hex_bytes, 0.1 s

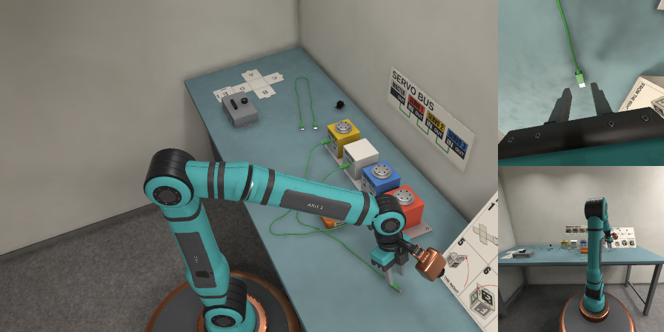R 277 1145 701, 15 97 -20, 80 0 60, 36. Base. Camera 2000, -8 69 72, 99 12 0

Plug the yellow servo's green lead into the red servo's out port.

8248088677FD8017F2ACA800800800
